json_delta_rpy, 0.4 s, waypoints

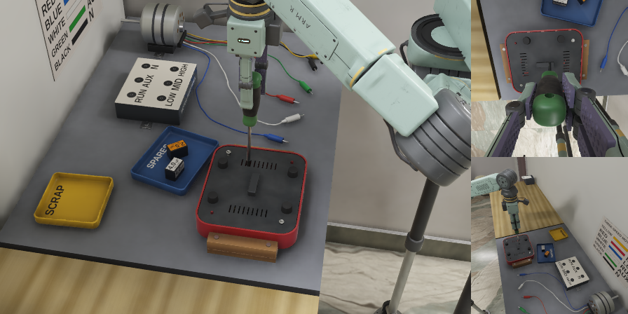R 567 57 256, -1 0 -100, -31 -95 1, 31. Base. Camera 659 885 886, -6 -73 -68, -100 8 0

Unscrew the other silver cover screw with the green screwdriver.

{"arm": {"position": {"x": -8.9, "y": 27.7, "z": 0.9}, "rotation": {"roll": -0.1, "pitch": -0.1, "yaw": -42.3}, "grip": 0.00}, "base": {"forward": 0.1, "left": -0.1, "turn_left": 0.0}}
